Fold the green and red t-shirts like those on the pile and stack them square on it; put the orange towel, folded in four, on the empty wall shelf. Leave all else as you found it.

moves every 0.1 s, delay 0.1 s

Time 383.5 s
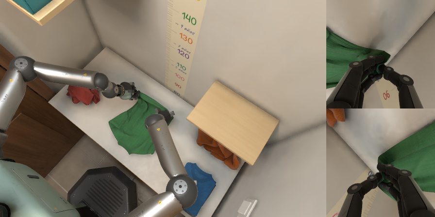C569 R513768338530585544415545471000t500495643i523501644m500512648r477501644e520676244 L465767376536585539508456589000t500504642i523498644m500487648r477499644e370676354

R493482486494487491500 L488482491507513508500
R491477483494487492500 L485477488506513507500
R489471481494487493500r500499500 L482471485505513507500
R487466478495487493500e501473492 L480466483505513507500e488476500
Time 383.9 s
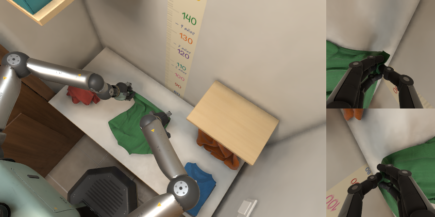C569 R510760333532585542430551451000t500496643i523501644m500513648r477501644e520668243 L460760372534585541531449580000t500504642i523498644m500486648r477499644e367669355

R486465477495488493500e500471492 L481465481506512507500e489473498
R486465477495489494500m500488496 L482465481506511507500
R488467479496493496500t500507496 L484467481503507504500
R488468479 L486467482
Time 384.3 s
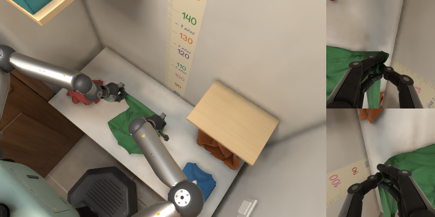C569 R504745323533585542446553435000t500496643i523501644m500513648r477501644e521656238 L452745364533585542550447568000t500504642i523498644m500486648r477500644e362658354

R488469480e498476489 L487469482500500501500
R488468481e493466488 L487468481e495473493
R488467480e489459487 L487468480e495463488
R488468480e490464486 L489468480e496461486
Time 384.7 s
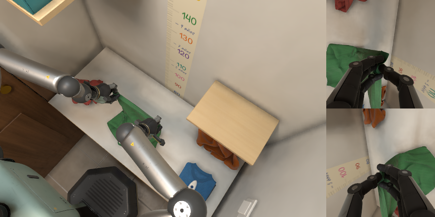C569 R499731315533585542448553433000t500495643i523501644m500512648r477501644e520644233 L446731357533585542553447567000t500504642i523498644m500486648r477500643e357649352

R491475483e494477488 L491475483e497472489
R494483488e495483491 L494482488e498485493
R497491495e496489495 L498491494
R499497499
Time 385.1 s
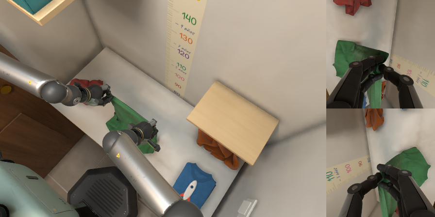C569 R495720308533585542448553433000t500495643i523501644m500512648r477501644e516631228 L442720349533585542552447567000t500504642i523498644m500486648r477500643e355636347

hold
R500499499 L499499499
hold
hold
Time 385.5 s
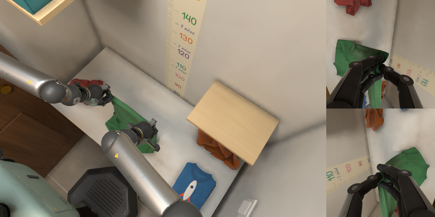C569 R495719308533585541448553433000t500495643i523501644m500512648r477501644e515630228 L442719349532585542552447567000t500504642i523498644m500486648r477500643e355636347

hold
R500499498 L499499499
hold
hold
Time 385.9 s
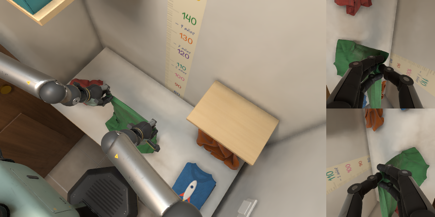C569 R495719308533585541448553433000t500495643i523501644m500512648r477501644e515630227 L442719349533585542552447567000t500504642i523498644m500486648r477500643e355636347

hold
hold
B496500500
B484500500
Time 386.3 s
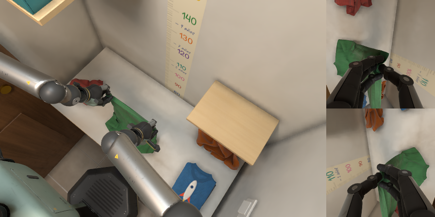C569 R495719308533585541448553433000t500495643i523501644m500512648r477501644e515630227 L442719349533585542552447567000t500504642i523498644m500486648r477500643e355636347

B467501499
L496496494 B455502499
B449502499
B452501499
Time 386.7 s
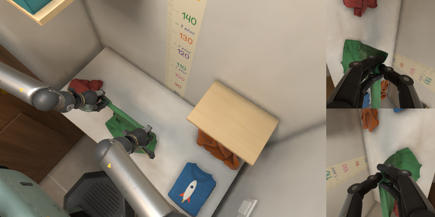C569 R488720299533585541447552433000t500495643i523501644m500512648r477501644e507630217 L435720340532585541553448567000t500504642i523498644m500486648r477500643e347635337

B461501499
R505504505 B477500499
hold
hold
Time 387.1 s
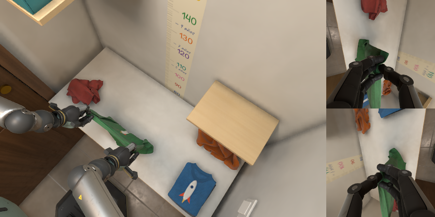C569 R476718283533585542448553434000t500495643i523501644m500512648r477501644e497631204 L423718325533585542553447566000t500504642i523498644m500486648r477500643e337636324

hold
hold
hold
hold
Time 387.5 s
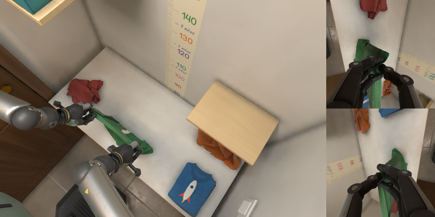C569 R478720286533585541447552433000t500495643i523501644m500512648r477501644e497630204 L425720327532585541553448567000t500504642i523498644m500486648r477500643e338636324

hold
hold
hold
hold
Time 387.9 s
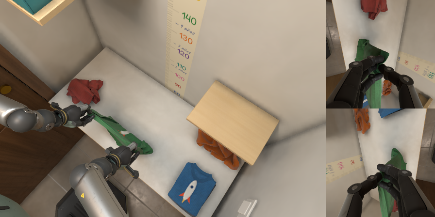C569 R477719284533585541447553433000t500495643i523501644m500512648r477501644e497630204 L424719326533585542553447567000t500504642i523498644m500486648r477500643e338636324

hold
hold
R498491496501500499500 L498490496501500499500e499490495
R498482495502500499500 L498482495502500499500e496480490
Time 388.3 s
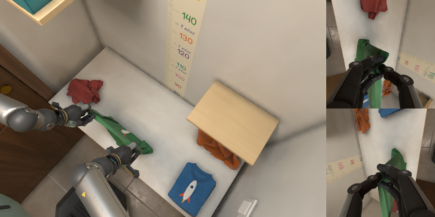C569 R477719285533585541447553433000t500495643i523501644m500512648r477501644e497630204 L424719326533585541553447567000t500504642i523498644m500486648r477500643e338635324

R497472491502500498500e491478485 L496472492503500498500e493479488
R496464489503500497500e486471480 L495464490503500498500e490475483
R495461489504500497500e489477479 L494461490503500498500e488471480
R495460489504500497500e488477477 L495461490504500497500e488476481
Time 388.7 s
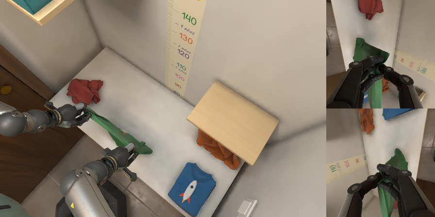C569 R476708282535582544449557435000t500495643i523501644m500512648r477501644e493621198 L423708323535582544551443565000t500504642i523498644m500486648r477500643e334625318

R497461489503500497500e484475475 L496461490504499497500e488479482
R497462490503500497500e486480475 L495461491504499498500e486476477
R496462490504500497500e490486477 L495461490504500498500e485478477
R496463490504500497500e493489479 L496463490504500497500e486485483
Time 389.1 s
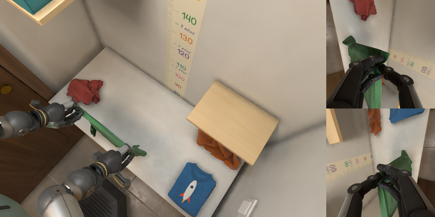C569 R474691278539578549452562438000t500495643i523501644m500512648r477501644e487612187 L421691319538578549548438562000t500504643i523498644m500486648r477500643e328614309

R497468491503500498500 L496470492503500498500e490490488
R498478494 L497479495502500499500
R499489497501500499500 L499489498
R500497499
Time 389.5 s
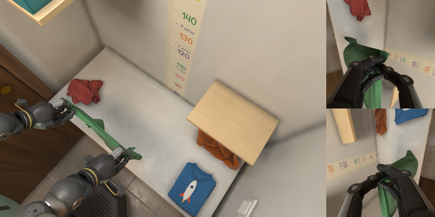C569 R473677274541575552454566441000t500495643i523501644m500512648r477501644e484608179 L420677316541575552546433559000t500504643i523498644m500486648r477500643e323609302

L499499500
R499499499
hold
hold
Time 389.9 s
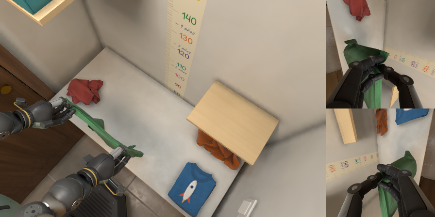C569 R473677275541574553454567442000t500495643i523501644m500512648r477501644e484608178 L420677316541575552546433559000t500504643i523498644m500486648r477500643e323609302

hold
hold
hold
hold
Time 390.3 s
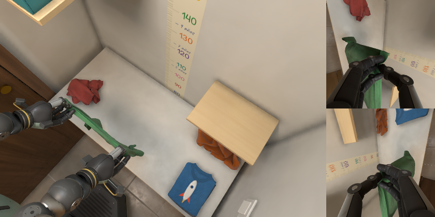C569 R473677274541574553454567442000t500495643i523501644m500512648r477501644e484608178 L420676316541575553546433559000t500504643i523498644m500486648r477500643e323609302

hold
hold
hold
hold
